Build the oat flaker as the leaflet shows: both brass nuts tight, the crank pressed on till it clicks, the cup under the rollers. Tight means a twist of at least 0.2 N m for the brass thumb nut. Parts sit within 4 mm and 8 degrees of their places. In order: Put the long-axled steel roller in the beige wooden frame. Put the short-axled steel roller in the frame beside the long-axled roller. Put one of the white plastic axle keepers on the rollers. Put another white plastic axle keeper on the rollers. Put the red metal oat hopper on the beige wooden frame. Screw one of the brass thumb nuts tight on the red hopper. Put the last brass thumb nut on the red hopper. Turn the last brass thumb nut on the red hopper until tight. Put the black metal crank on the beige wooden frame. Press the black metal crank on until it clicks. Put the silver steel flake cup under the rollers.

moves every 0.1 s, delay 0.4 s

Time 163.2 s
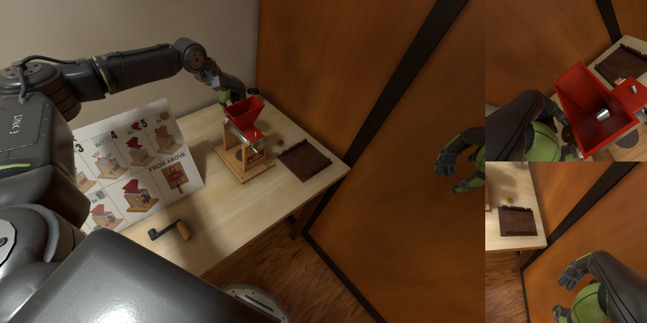C552 R598581307497598482518518597028t515525624i524568625m507569625r490540566l479539559e631538224 L493607388500600500419500441015t515474624i516432626m506457574r490460566l478461559e413552329 E525552

hold
hold
hold
Lt500494500i500506500
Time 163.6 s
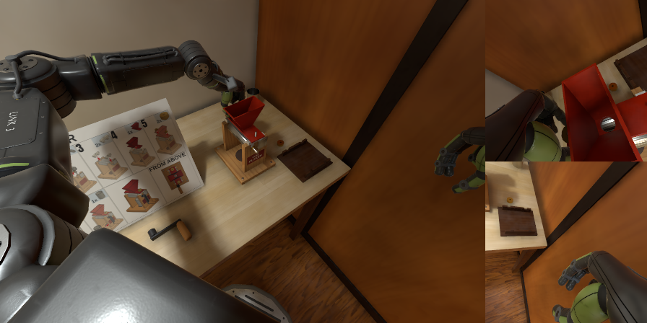C552 R598581307497598482518518597028t515525624i524568625m507569625r490540566l479539559e631538224 L492607389500600500435500424018t515476625i515430626m506457574r490460566l478461560e413550329 E525552

hold
Lt500494500i501507500
Lt500498499i500503499
Lt501485495i502516495m500500499r500500498l500500499
Lt503471489i505529488m500500497r500500497l501500497
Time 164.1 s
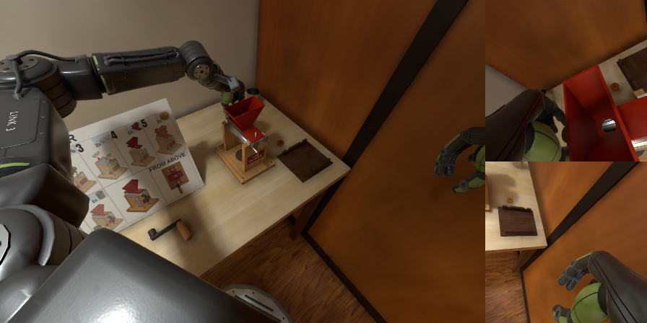C552 R598581307497598482518518597028t515525624i524568625m507569625r490540566l479539559e631538224 L493607389500600500435500424013t515473625i515433626m506457574r490460566l478461560e413550329 E525552

Lt504463483i507536482
Lt504464484m500500497r500500497
Lt504464484i507536483m500500497r500500497l501500498
Lm500500497l501500498
Lm500500497r500500497l500500498
Li506533483m500500497r500500497l500500498
